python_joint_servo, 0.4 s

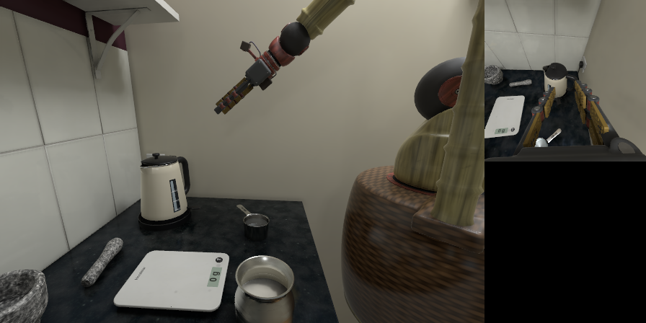R joints -15 -39 63 102 74 18 83, 539 221 390, 61 47 -63, 68 -72 13, 44. Torso joints 394. Camera -79 620 400, 77 -59 -25, -61 -79 -1
arm.servo_j([-0.255, -0.679, 1.100, 1.778, 1.284, 0.322, 1.446])
arm.gripper.move(0.044)
torso.move(0.394)

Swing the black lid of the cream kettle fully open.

arm.servo_j([-0.362, -0.607, 1.411, 1.392, 1.481, 0.308, 1.201])
